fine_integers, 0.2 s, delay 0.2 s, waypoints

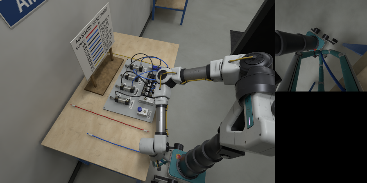R 240 110 776, -38 -2 -92, 92 2 -38, 4, tips 0 -8 200, 7 4 200, -7 4 200. Base. Camera 330 331 1841, 18 -53 -83, -95 -31 -1
23969,11025,77576,-19858,-20337,4139,384,0,-829,20037,731,450,20037,-691,421,20028,0,0,0

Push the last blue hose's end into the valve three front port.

26179,10684,87576,-19428,-23054,1738,0,0,61,19639,-469,-250,19537,509,-279,19528,2,11,1
